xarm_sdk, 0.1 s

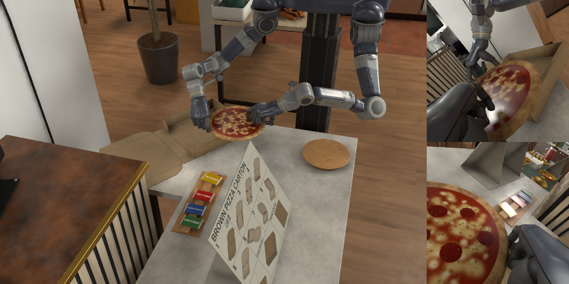R 520 -289 80, -8 20 -98, 91 42 1, 29, tips 16 16 107, 16 77 108, 6 44 74, -10 40 66, -21 39 60. L 434 -111 92, 2 -33 -94, -37 88 -31, 30, tips 16 -15 107, 16 -78 107, 6 -44 74, -10 -40 66, -21 -39 59. Base. Camera 1775 379 1121, -70 -36 -62, -42 90 -5
right.set_servo_cartesian([520.2, -289.4, 80.1, 179.6, -12.3, 114.8])
right.set_gripper_position(261)
right.move_thumb(16.1, 16.2, 106.9)
right.move_index(15.9, 77.5, 107.6)
right.move_middle(6.4, 43.8, 73.8)
right.move_ring(-9.9, 40.0, 65.8)
right.move_little(-21.3, 39.0, 59.8)
left.set_servo_cartesian([434.2, -111.3, 91.8, -161.6, -5.9, -159.2])
left.set_gripper_position(268)
left.move_thumb(16.4, -15.4, 107.4)
left.move_index(16.0, -77.6, 107.4)
left.move_middle(6.2, -43.7, 74.0)
left.move_ring(-9.9, -40.4, 66.0)
left.move_little(-21.4, -39.1, 59.3)
base.move(0.0, 0.0, 0.0)

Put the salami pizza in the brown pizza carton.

right.set_servo_cartesian([514.1, -334.1, 81.0, 179.7, -12.1, 115.9])
right.set_gripper_position(259)
right.move_thumb(20.4, 14.6, 106.3)
right.move_index(15.8, 75.9, 106.8)
right.move_middle(5.4, 43.8, 74.9)
right.move_ring(-10.0, 40.1, 66.4)
right.move_little(-21.1, 39.1, 59.9)
left.set_servo_cartesian([430.9, -165.4, 92.1, -161.7, -5.9, -158.4])
left.set_gripper_position(134)
left.move_thumb(15.2, -19.9, 104.2)
left.move_index(15.8, -75.2, 108.3)
left.move_middle(6.2, -43.7, 74.1)
left.move_ring(-9.8, -40.1, 65.6)
left.move_little(-21.2, -39.1, 59.4)
base.move(-0.1, -0.1, 0.0)
